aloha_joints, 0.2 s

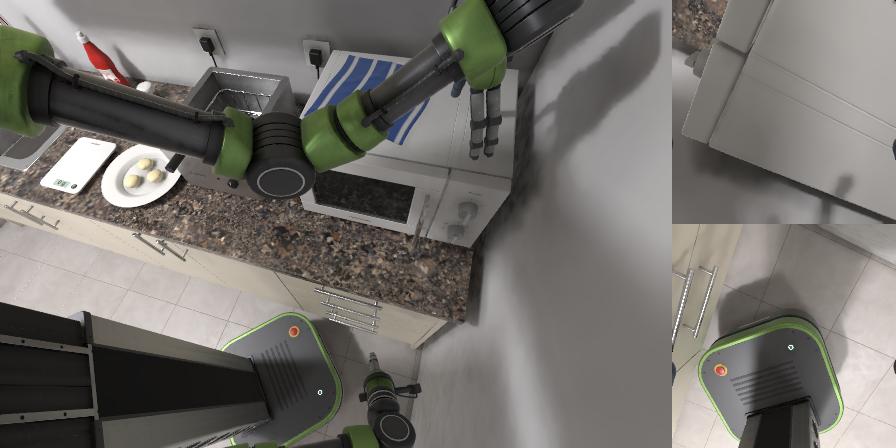R joints 20 -15 84 46 -75 70, 354 -227 803, 8 4 -100, -27 -96 -6, 126, tips 0 -75 146, 12 74 147, -12 74 147. L joints -21 46 80 -44 -112 -111, 690 66 1268, 11 -4 -99, 37 93 0, 126, tips 0 75 145, 12 -74 147, -12 -74 147. Torso joints 807. Camera 320 -214 1669, 15 46 -87, 88 -46 -9
[-0.360, 0.807, 1.405, -0.762, -1.951, -1.937, 1.00, 0.000, 0.075, 0.145, 0.012, -0.074, 0.147, -0.012, -0.074, 0.147, 0.341, -0.254, 1.468, 0.797, -1.313, 1.227, 1.00, 0.000, -0.075, 0.146, 0.012, 0.074, 0.147, -0.012, 0.074, 0.147, 0.807]

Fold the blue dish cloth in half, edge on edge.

[-0.360, 0.808, 1.405, -0.763, -1.953, -1.940, 1.00, 0.000, 0.075, 0.145, 0.012, -0.074, 0.147, -0.012, -0.074, 0.147, 0.340, -0.255, 1.473, 0.796, -1.317, 1.231, 1.00, 0.000, -0.075, 0.146, 0.012, 0.074, 0.147, -0.012, 0.074, 0.147, 0.807]
